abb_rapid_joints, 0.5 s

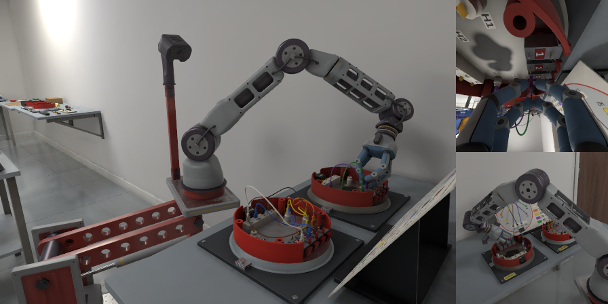R joints 31 42 82 -34 87 49, 709 -398 83, -65 -27 -71, 37 -93 1, 10, tips 18 -13 147, 18 13 147, -18 7 146, -18 -5 146. Torso joints 285. Base. Camera 23 -1037 414, 34 90 -27, 93 -36 -2
MoveAbsJ [30.8,42.3,82.2,-34.1,86.7,49.2], vmax, fine, tool0;
g_MoveTo 9.8;
Set_thumb [18.5,-12.9,146.6];
Set_index [18.4,12.8,146.9];
Set_middle [-18.4,7.4,146.4];
Set_ring [-18.4,-5.3,146.0];
Set_torso [285.1];
Set_base [0.0,0.0,0.0];

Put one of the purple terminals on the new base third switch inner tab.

MoveAbsJ [31.2,42.4,83.0,-34.3,85.7,49.4], vmax, fine, tool0;
g_MoveTo 10.7;
Set_index [18.4,14.5,146.5];
Set_middle [-18.4,3.3,145.3];
Set_ring [-18.4,-1.2,144.6];
